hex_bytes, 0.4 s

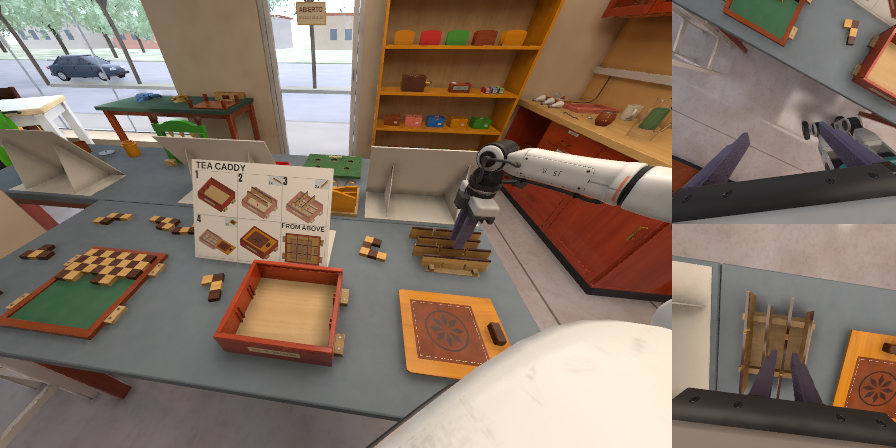R 354 459 470, 0 100 0, -13 0 -99, 25. L -480 223 -9, 0 100 0, 88 0 48, 128. Base. Head -29 40. Camera 540, 0 64 77, 100 0 0

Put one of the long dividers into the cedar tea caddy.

7F980285F800800800CCF800800800800800800000800800800800800
